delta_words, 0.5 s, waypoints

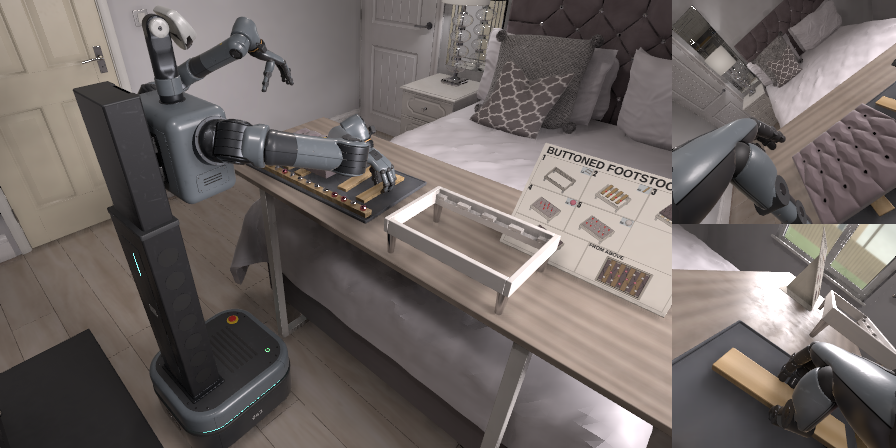R 149 743 1332, 5 100 6, 73 0 -69, 34, tips 16 23 123, 26 73 124, 6 73 124, -15 73 121. L -222 470 1599, 0 100 0, -69 0 -72, 96, tips 17 13 122, 29 -106 123, 6 -107 125, -18 -107 121. Base. Camera 767, -1 56 83, 100 2 0

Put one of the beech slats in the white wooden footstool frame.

R right 12 up 60 near 22 ccw 1 close 15t503531489i498479494m500493498r500494499 L down 1 tipaway 0
